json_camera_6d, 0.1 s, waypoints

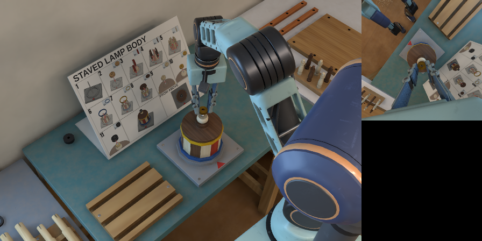R 65 -42 1313, -1 62 79, -99 11 -10, 25. Base. Camera 2028, 1 -62 -78
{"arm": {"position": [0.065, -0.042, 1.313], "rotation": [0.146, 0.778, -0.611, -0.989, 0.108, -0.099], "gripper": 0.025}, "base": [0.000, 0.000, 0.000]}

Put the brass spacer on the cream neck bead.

{"arm": {"position": [0.065, -0.034, 1.325], "rotation": [0.146, 0.776, -0.614, -0.989, 0.109, -0.097], "gripper": 0.014}, "base": [0.000, 0.000, 0.000]}
